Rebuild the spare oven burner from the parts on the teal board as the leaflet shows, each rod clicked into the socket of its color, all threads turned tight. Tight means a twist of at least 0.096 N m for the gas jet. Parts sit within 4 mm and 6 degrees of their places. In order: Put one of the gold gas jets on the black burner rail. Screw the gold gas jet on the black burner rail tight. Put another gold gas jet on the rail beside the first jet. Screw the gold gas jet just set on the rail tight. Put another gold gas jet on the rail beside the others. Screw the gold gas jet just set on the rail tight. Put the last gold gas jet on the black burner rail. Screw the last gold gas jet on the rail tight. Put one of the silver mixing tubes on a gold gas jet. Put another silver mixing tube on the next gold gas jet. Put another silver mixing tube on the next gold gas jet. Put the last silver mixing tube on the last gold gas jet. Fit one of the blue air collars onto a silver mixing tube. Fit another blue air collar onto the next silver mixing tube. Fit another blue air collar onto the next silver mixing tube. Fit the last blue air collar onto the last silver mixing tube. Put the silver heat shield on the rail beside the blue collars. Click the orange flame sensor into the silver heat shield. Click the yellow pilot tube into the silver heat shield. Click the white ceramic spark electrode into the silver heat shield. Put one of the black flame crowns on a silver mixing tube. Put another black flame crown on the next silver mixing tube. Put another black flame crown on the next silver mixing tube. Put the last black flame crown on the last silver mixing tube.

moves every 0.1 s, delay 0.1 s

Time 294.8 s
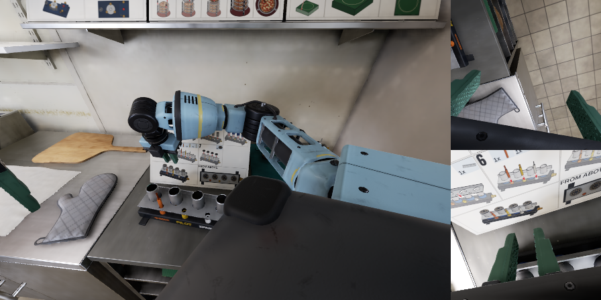C536 R454596363505595531598501479021e527554355 L424555272500600500442500418110e408505197 E445536

R511480500
R526477501500501500500
R541481503499501500500
R553487505498502500500
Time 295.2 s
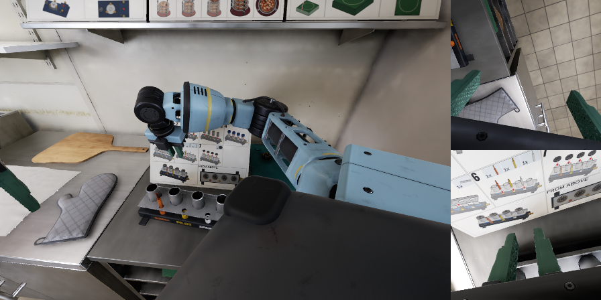C536 R465588364505595531598501478021e537551356 L424555272500600501442500418110e408505197 E445536

R561493505498502500500
R564497506499502500500
R564500506499502500503
R564502506498503500500
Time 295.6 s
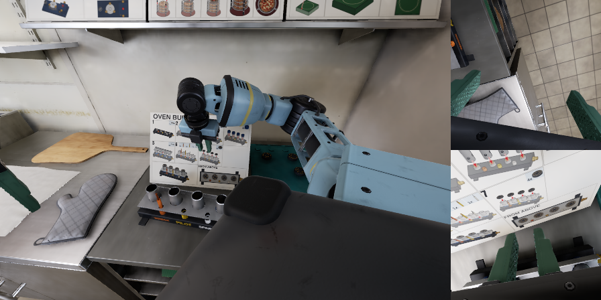C536 R492586366506596529597502475022e564551354 L424555272500600501442500418110e408505197 E445536

R563503506498503500500
R563503507498503500500
R563502508498503500500
R563502509498503500500e554496464
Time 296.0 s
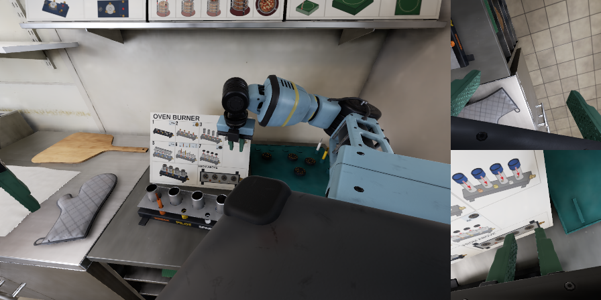C536 R520588369506596526596501471024e591548343 L424555272500600501442500418110e408505197 E445536

R563502510498503500500
R562502512498502500500
R562502513498503500500
R562502514498503500500e531500462
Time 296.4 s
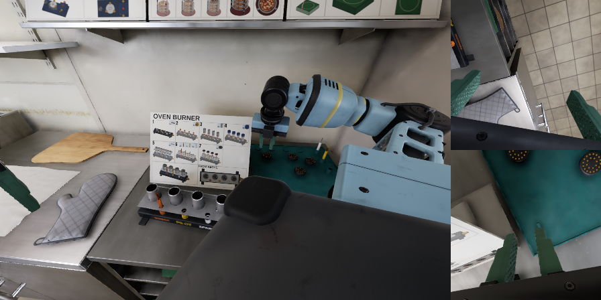C536 R548589374507597523594501467024e611547325 L424554272500600501442500418110e408505197 E445536

R562502515499503500500e525502465
R561503517499503500500e519501470
R561503519498503500500e514501476
R560502521499503501500e510501481
